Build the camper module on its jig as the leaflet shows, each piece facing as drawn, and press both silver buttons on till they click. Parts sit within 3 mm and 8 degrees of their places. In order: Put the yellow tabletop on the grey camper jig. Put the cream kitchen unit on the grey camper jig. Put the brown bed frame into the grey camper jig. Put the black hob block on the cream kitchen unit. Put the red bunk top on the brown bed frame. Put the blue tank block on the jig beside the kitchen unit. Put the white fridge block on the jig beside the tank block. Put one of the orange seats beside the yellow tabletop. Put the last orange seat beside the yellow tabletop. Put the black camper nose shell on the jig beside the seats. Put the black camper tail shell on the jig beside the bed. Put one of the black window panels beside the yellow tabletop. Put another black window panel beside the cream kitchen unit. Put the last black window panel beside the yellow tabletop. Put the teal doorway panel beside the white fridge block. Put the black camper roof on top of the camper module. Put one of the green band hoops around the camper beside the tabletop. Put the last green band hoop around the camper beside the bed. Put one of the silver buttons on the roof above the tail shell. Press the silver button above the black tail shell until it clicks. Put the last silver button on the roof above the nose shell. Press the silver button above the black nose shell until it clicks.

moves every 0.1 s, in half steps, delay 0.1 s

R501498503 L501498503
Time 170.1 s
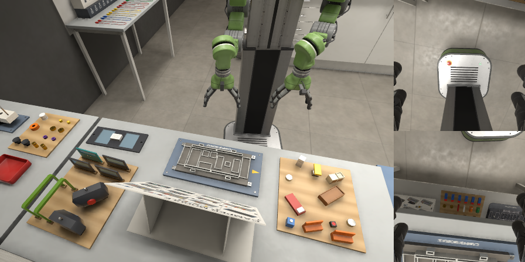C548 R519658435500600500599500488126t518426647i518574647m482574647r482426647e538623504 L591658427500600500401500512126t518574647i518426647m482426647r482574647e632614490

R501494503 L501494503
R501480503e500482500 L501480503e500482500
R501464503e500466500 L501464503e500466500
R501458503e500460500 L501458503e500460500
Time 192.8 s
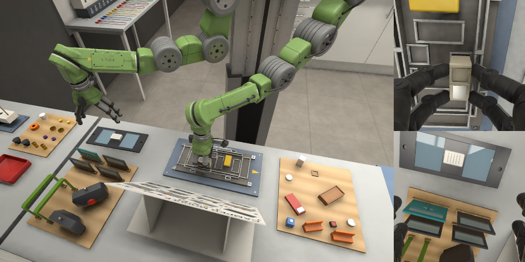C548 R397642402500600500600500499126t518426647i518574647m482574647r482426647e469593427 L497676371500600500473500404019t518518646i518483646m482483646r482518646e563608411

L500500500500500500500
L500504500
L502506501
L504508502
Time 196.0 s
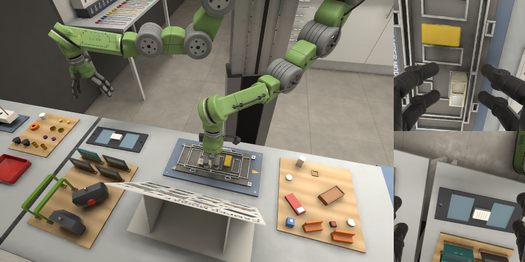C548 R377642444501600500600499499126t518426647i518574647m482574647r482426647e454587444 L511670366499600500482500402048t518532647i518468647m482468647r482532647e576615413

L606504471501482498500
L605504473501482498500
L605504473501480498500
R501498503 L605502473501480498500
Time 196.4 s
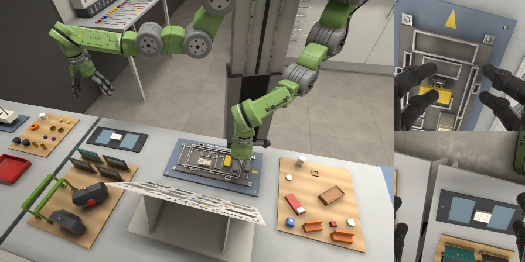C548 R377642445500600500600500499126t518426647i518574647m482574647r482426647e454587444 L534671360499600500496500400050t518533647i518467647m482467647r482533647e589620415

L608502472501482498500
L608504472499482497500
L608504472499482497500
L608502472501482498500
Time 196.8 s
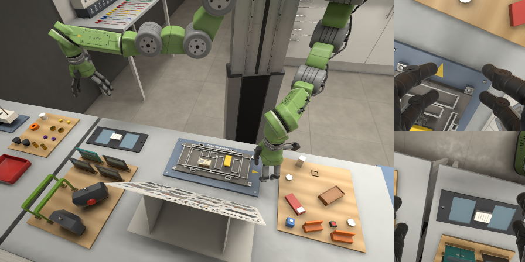C548 R377642445500600500600500499126t518426647i518574647m482574647r482426647e454587444 L556671353499600500510500400050t518533647i518467647m482467647r482533647e599622417

L605502473501480498500
L605502473499480497500
L606502471499482497500
L605502473501482498500
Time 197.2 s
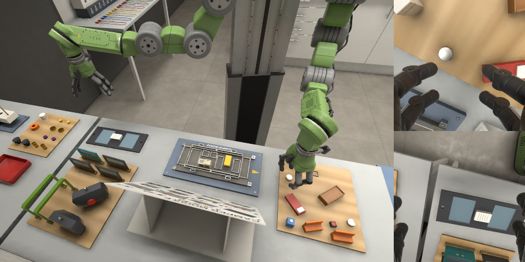C548 R377642445500600500600500499126t518426647i518574647m482574647r482426647e454587444 L579672347499600500524500403050t518533647i518467647m482467647r482533647e606623418

L605504473501482498500
L605504473498482499500
L598508474498482499500
L585518477499484497500
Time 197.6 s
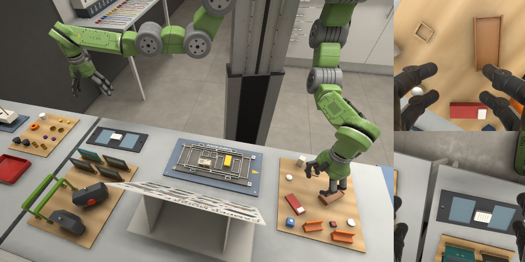C548 R377642445500600500600500499126t518426647i518574647m482574647r482426647e454587444 L601673340499600501537501407050t518533647i518467647m482467647r482533647e612623415

L563524485499490497500
L531528494
L509520499498498499500
L501508503
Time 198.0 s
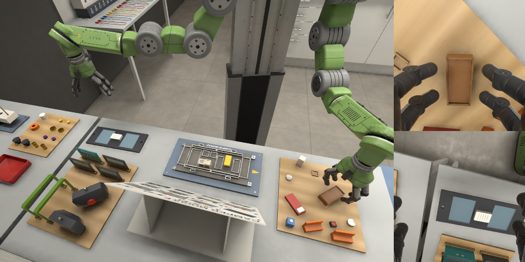C548 R377642445500600500600500499126t518426647i518574647m482574647r482426647e454587444 L612678337500600501543501410050t518533647i518467647m482467647r482533647e614624414

hold
hold
L502500501
L502502501
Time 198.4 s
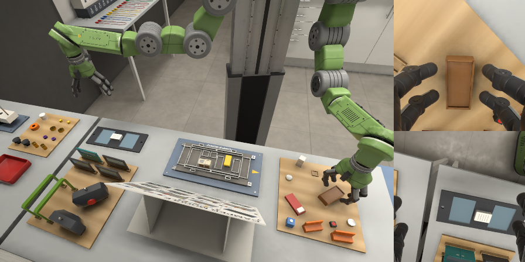C548 R377642445500600500600500499126t518426647i518574647m482574647r482426647e454587444 L612679337500600500543500410050t518533647i518467647m482467647r482533647e614624414

L502506501
L502512501
L501520503
L501520503500502500500t500495500i500505500m500505500r500495500
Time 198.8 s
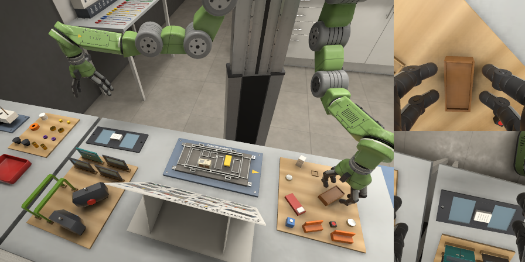C548 R377642445500600500600500499126t518426647i518574647m482574647r482426647e454587444 L612681337500600500543500410050t518533647i518467647m482467647r482533647e614625414

L502514501
L501510503t500495500i500505500m500506500r500495500
Lt500495500i500505500m500506500r500495500
L501500503t500495500i500505500m500506500r500495500
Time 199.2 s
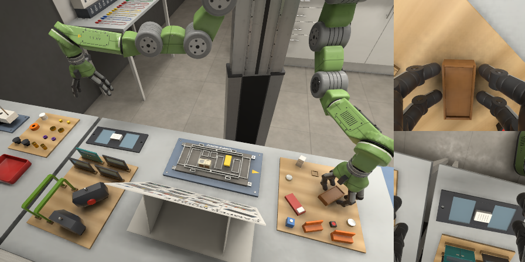C548 R377642445500600500600500499126t518426647i518574647m482574647r482426647e454587444 L612684337500600500542500409038t518527647i518473647m482474647r482527647e614625414

Lt500495500i500505500m500506500r500495500
Lt500499499i500503499m500503499r500498499
Lt500495498i500508498m500508497r500493498
Lt500492497i500513496m500513495r500488496
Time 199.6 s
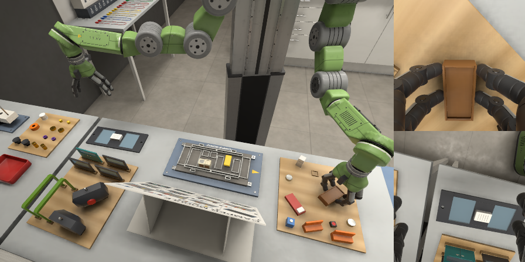C548 R377642445500600500600500499126t518426647i518574647m482574647r482426647e454587444 L612684337500600500542500409035t518525646i518475647m482475647r482526647e614625414

L502500501t500490497i500514496m500514495r500486496
Li500513496m500513496
hold
hold
L501486503
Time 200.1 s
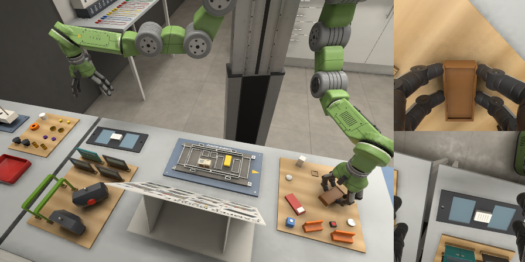C548 R377642445500600500600500499126t518426647i518574647m482574647r482426647e454587444 L612684337500600500542500409033t518525646i518476646m482476646r482526646e614625414

L501470503
L502444501
L497426503500498500500
L468432515500492500500
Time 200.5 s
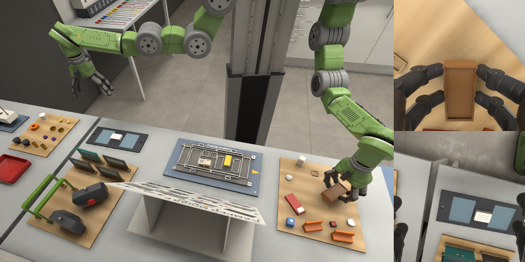C548 R377642445500600500600500499126t518426647i518574647m482574647r482426647e454587444 L611673337500600500543500410033t518525646i518476646m482476646r482526646e613623414

L435452527500488500500
L412474534502484501500
L401490539502480501500
L398498542502480501500
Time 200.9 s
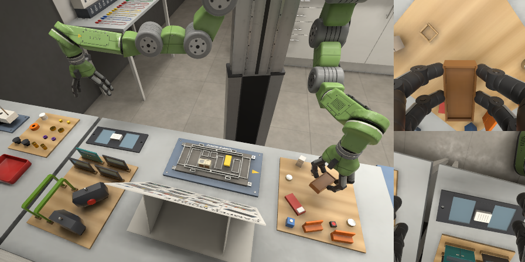C548 R377642445500600500600500499126t518426647i518574647m482574647r482426647e454587444 L594667344500600500553499415033t518525646i518476646m482476646r482526646e609622417

L400500542502480501500
Re498502499 L400500541502480501500e476498511
L399498540499480502500
L400498542499482502500
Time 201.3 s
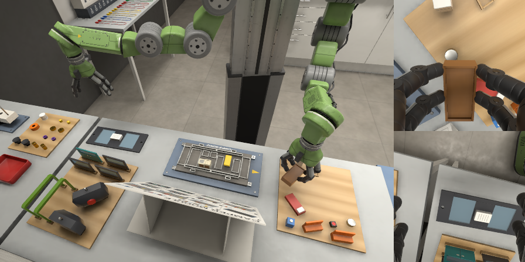C548 R377642445500600500600500499126t518426647i518574647m482574647r482426647e454587444 L571667352501600500565499424033t518525646i518476646m482476646r482526646e603623420

L400498542501482503500
L399498540501480503500
L399500540499480502500
L398500542499480502500
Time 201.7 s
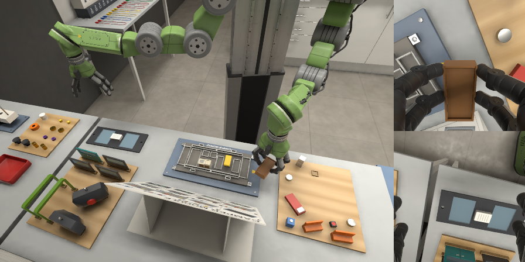C548 R377642445500600500600500499126t518426647i518574647m482574647r482426647e454587444 L549667361501600500576499435033t518525646i518476646m482476646r482526646e595623419

L400498541501480503500
L399496540501480503500
L399496540501480503500
L398498542499480502500
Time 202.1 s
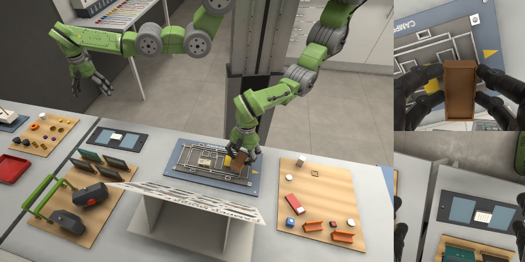C548 R377642445500600500600500499126t518426647i518574647m482574647r482426647e454587444 L524667371501600500586499449033t518525646i518476646m482476646r482526646e584621418

L399498540499480502500
L400496541499482502500
L400496541499482502500
L399498540498480504500
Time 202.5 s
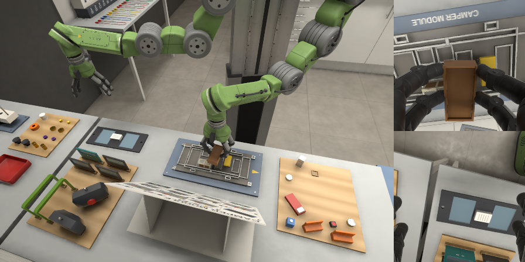C548 R377642445500600500600500499126t518426647i518574647m482574647r482426647e454587444 L501667379502600500592498462033t518525646i518476646m482476646r482526646e570616417

L404502538500480504500
L428526531501486503500
L457550519501492503500
L484550508
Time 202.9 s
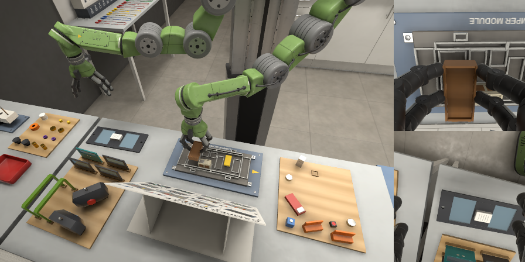C548 R377642445500600500600500499126t518426647i518574647m482574647r482426647e454587444 L488673385502600501595498470033t518525646i518476646m482476646r482526646e558608416

L497534501
L503516499498500504500
hold
hold
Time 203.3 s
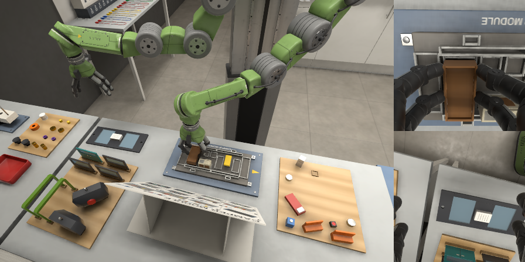C548 R377642445500600500600500499126t518426647i518574647m482574647r482426647e454587444 L487678385501600501596499471033t518525646i518476646m482476646r482526646e557608417

hold
L504500502
L504504502497502501500
L504506502
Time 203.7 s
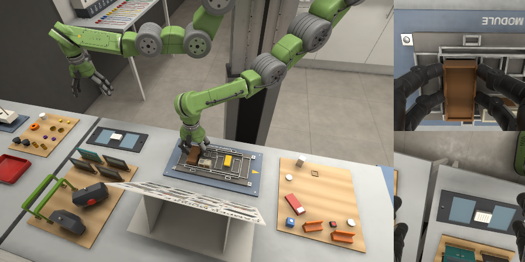C548 R377642445500600500600500499126t518426647i518574647m482574647r482426647e454587444 L487678385500600500595500470033t518525646i518476646m482476646r482526646e558609417

L504508502
L504506502
L502504501
hold
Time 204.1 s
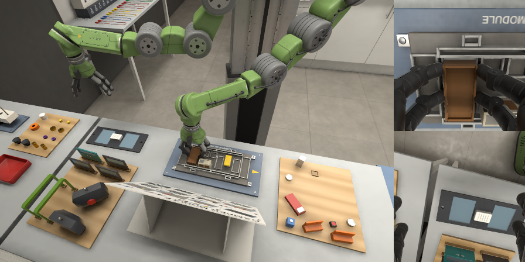C548 R377642445500600500600500499126t518426647i518574647m482574647r482426647e454587444 L487680384500600499595500470033t518525646i518476646m482476646r482526646e558609417

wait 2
L504500502t500495499i500506499m500506499r500493499
Lt500501500i500501500m500501500r500499500
L503500503i500499500m500499500r500501500
Lt500502500i500499500m500499500r500502500
Lt500502500i500498500m500498500r500502500
L504498502t500502500i500497500m500497500r500502500
L502490501
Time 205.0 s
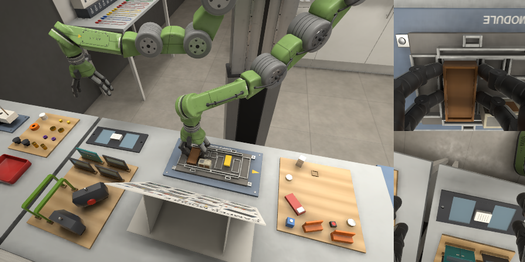C548 R377642445500600500600500499126t518426647i518574647m482574647r482426647e454587444 L487681385500600499595500470038t518528646i518474647m482474647r482528647e558609417

L502480501
L504468502i500498500m500498500
L504458502t500501500
L503464503
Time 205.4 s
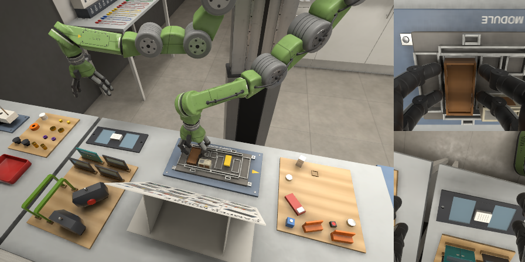C548 R377642445500600500600500499126t518426647i518574647m482574647r482426647e454587444 L487676385500600499595500470042t518529646i518471647m482471647r482529647e558609417

L501476503
L502488501
hold
hold
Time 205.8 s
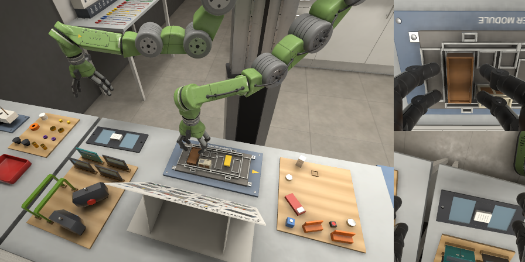C548 R377642445500600500600500499126t518426647i518574647m482574647r482426647e454587444 L487671384500600499595500470043t518530646i518470647m482471647r482529647e558609417

hold
L503498503 B500497500
B500488499
B501478498
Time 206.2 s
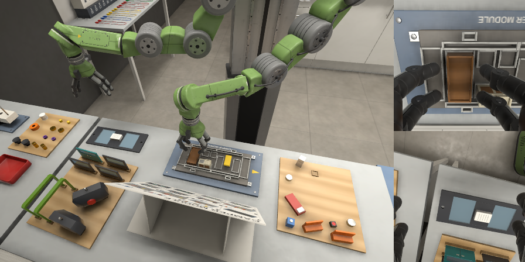C548 R376641445500600500600500499126t518426647i518574647m482574647r482426647e452587444 L486671385500600499595500470043t518530646i518470647m482471647r482529647e556609417

B501473497
B500476497
B500486499
hold
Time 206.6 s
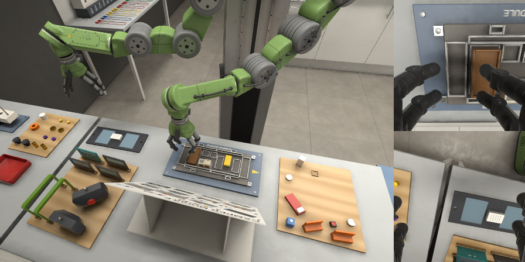C548 R364643446501600500600499498126t518426647i518574647m482574647r482426647e442587445 L474672385501600500595499469043t518530646i518470647m482471647r482529647e546608417

hold
hold
hold
hold
